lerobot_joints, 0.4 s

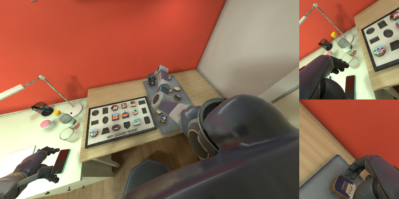R joints 12 57 41 32 -9 -51 -42, 686 -410 34, 2 0 -100, 100 -3 2, 48, tips 15 15 124, 23 78 125, 6 78 125, -10 40 66, -21 39 60. L joints 107 62 -99 141 46 -74 33, 330 272 186, 0 0 -100, -100 0 0, 96, tips 15 12 123, 21 -106 124, 4 -106 125, -13 -107 122, -28 -104 102. Torso joints 639. Base. Head -31 52. Camera 98 -38 673, 53 -31 -79, -51 -86 0
{"right_j1.pos": 12.5, "right_j2.pos": 56.9, "right_j3.pos": 41.5, "right_j4.pos": 31.7, "right_j5.pos": -9.1, "right_j6.pos": -50.9, "right_j7.pos": -41.9, "right_grip.pos": 50, "right_thumb_x.pos": 15.4, "right_thumb_y.pos": 15.1, "right_thumb_z.pos": 124.5, "right_index_x.pos": 23.4, "right_index_y.pos": 78.1, "right_index_z.pos": 125.4, "right_middle_x.pos": 5.9, "right_middle_y.pos": 78.5, "right_middle_z.pos": 125.2, "right_ring_x.pos": -9.7, "right_ring_y.pos": 40.4, "right_ring_z.pos": 65.8, "right_little_x.pos": -21.4, "right_little_y.pos": 39.1, "right_little_z.pos": 59.6, "left_j1.pos": 106.9, "left_j2.pos": 62.2, "left_j3.pos": -99.0, "left_j4.pos": 141.3, "left_j5.pos": 45.6, "left_j6.pos": -74.4, "left_j7.pos": 33.0, "left_grip.pos": 100, "left_thumb_x.pos": 15.0, "left_thumb_y.pos": 12.0, "left_thumb_z.pos": 123.1, "left_index_x.pos": 21.1, "left_index_y.pos": -105.7, "left_index_z.pos": 124.2, "left_middle_x.pos": 4.0, "left_middle_y.pos": -106.2, "left_middle_z.pos": 125.3, "left_ring_x.pos": -12.5, "left_ring_y.pos": -106.9, "left_ring_z.pos": 121.5, "left_little_x.pos": -28.2, "left_little_y.pos": -104.4, "left_little_z.pos": 102.2, "t1.pos": 639.1, "forward.pos": 0.0, "left.pos": 0.0, "turn_left.pos": 0.0, "pan.pos": -30.6, "tilt.pos": 51.9}

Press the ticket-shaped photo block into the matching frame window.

{"right_j1.pos": 12.9, "right_j2.pos": 56.5, "right_j3.pos": 41.4, "right_j4.pos": 30.2, "right_j5.pos": -8.8, "right_j6.pos": -49.2, "right_j7.pos": -42.2, "right_grip.pos": 36, "right_thumb_x.pos": 15.4, "right_thumb_y.pos": 20.7, "right_thumb_z.pos": 124.5, "right_index_x.pos": 23.3, "right_index_y.pos": 70.1, "right_index_z.pos": 125.3, "right_middle_x.pos": 5.9, "right_middle_y.pos": 70.5, "right_middle_z.pos": 125.2, "right_ring_x.pos": -9.8, "right_ring_y.pos": 40.4, "right_ring_z.pos": 65.6, "right_little_x.pos": -21.3, "right_little_y.pos": 39.1, "right_little_z.pos": 58.9, "left_j1.pos": 106.9, "left_j2.pos": 62.2, "left_j3.pos": -99.0, "left_j4.pos": 141.3, "left_j5.pos": 45.6, "left_j6.pos": -74.4, "left_j7.pos": 33.0, "left_grip.pos": 100, "left_thumb_x.pos": 15.0, "left_thumb_y.pos": 12.0, "left_thumb_z.pos": 123.1, "left_index_x.pos": 21.1, "left_index_y.pos": -105.7, "left_index_z.pos": 124.2, "left_middle_x.pos": 4.0, "left_middle_y.pos": -106.2, "left_middle_z.pos": 125.3, "left_ring_x.pos": -12.6, "left_ring_y.pos": -106.9, "left_ring_z.pos": 121.5, "left_little_x.pos": -28.2, "left_little_y.pos": -104.4, "left_little_z.pos": 102.2, "t1.pos": 639.2, "forward.pos": 0.0, "left.pos": 0.0, "turn_left.pos": 0.0, "pan.pos": -30.6, "tilt.pos": 51.9}
